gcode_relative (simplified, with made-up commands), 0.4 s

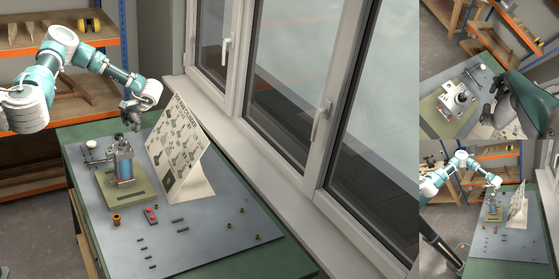R 472 -384 1050, 0 2 -100, 78 62 1, 15, tips 18 26 106, 17 67 108, 7 44 74, -10 40 66, -21 39 59. Base. Camera -884 -514 1920, 82 -10 -56, -9 -99 6

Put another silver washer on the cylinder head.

G91 G1 X-14.9 Y-60.1 Z7.4 A2.0 B-0.6 C-15.1 S14.5
M100 (thumb) -1.0 0.6 0.0
